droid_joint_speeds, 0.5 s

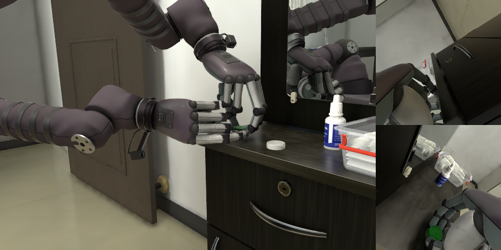R joints 17 51 29 69 -76 97 133, 694 -403 640, 1 -5 -100, -32 -95 4, 19, tips 17 27 139, 24 60 141, 5 62 141, -10 36 58, -23 36 52. L joints 3 101 68 77 -131 2 -56, 665 -404 636, 76 -64 -13, 65 76 1, 22, tips 16 -15 139, 15 -69 141, 7 -35 74, -9 -33 64, -22 -33 58. Torso joints 181. Camera 92 -680 789, 81 54 -21, 55 -84 -4

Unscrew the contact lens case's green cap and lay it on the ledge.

[0.00, 0.00, 0.00, 0.00, 0.00, 0.00, 0.00, 0.96, 0.000, 0.000, 0.000, 0.000, 0.000, 0.000, 0.000, 0.000, 0.000, 0.000, 0.000, 0.000, 0.000, 0.000, 0.000, 0.01, 0.24, 0.28, -0.01, -0.23, 0.25, -0.05, 0.94, 0.000, 0.000, 0.000, 0.000, 0.000, 0.000, 0.000, 0.000, 0.000, 0.000, 0.000, 0.000, 0.000, 0.000, -0.002, 0.000]
